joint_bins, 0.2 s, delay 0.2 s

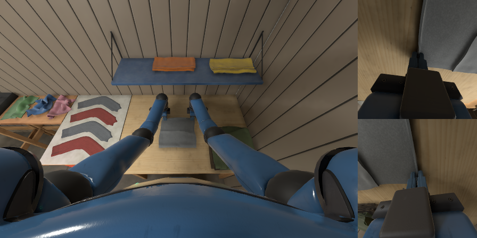R joints -11 37 45 1 -85 -79, 617 -106 15, -5 0 -100, 100 0 -5, 8. L joints -11 36 48 0 -86 -79, 614 111 15, -5 0 -100, -100 0 5, 6. Torso joints 697. Base. Head 0 58. Camera 98 0 829, 53 0 -85, 0 -100 0

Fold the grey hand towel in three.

128 128 129 128 128 128 22 128 128 127 128 129 128 20 128 128 128 128 128 128
